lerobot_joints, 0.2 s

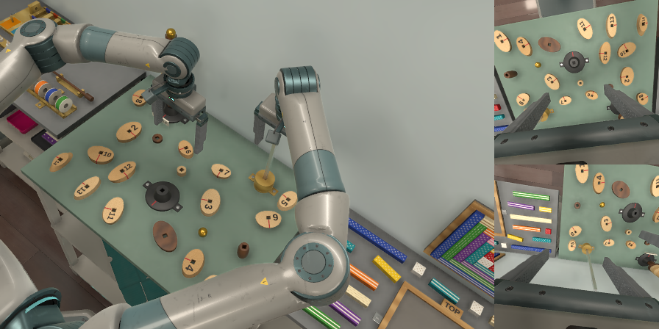R joints 117 38 -101 85 -76 92 -134, 686 -260 332, 16 0 -99, -1 100 0, 128. L joints 95 14 -79 86 -86 103 -107, 625 9 233, 0 0 -100, 0 100 0, 128. Torso joints 660. Base. Camera 51 -503 1199, 52 27 -81, 60 -79 13
{"right_j1.pos": 117.3, "right_j2.pos": 38.3, "right_j3.pos": -100.8, "right_j4.pos": 85.4, "right_j5.pos": -75.9, "right_j6.pos": 91.6, "right_j7.pos": -134.4, "right_grip.pos": 100, "left_j1.pos": 94.9, "left_j2.pos": 14.2, "left_j3.pos": -78.6, "left_j4.pos": 86.0, "left_j5.pos": -86.2, "left_j6.pos": 102.9, "left_j7.pos": -107.3, "left_grip.pos": 100, "t1.pos": 659.5, "forward.pos": 0.0, "left.pos": 0.0, "turn_left.pos": 0.0}

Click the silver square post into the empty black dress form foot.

{"right_j1.pos": 116.6, "right_j2.pos": 35.1, "right_j3.pos": -100.5, "right_j4.pos": 80.5, "right_j5.pos": -76.0, "right_j6.pos": 91.8, "right_j7.pos": -136.0, "right_grip.pos": 70, "left_j1.pos": 94.9, "left_j2.pos": 14.2, "left_j3.pos": -78.6, "left_j4.pos": 85.9, "left_j5.pos": -86.2, "left_j6.pos": 102.8, "left_j7.pos": -107.4, "left_grip.pos": 100, "t1.pos": 659.6, "forward.pos": -0.1, "left.pos": -0.1, "turn_left.pos": 0.0}
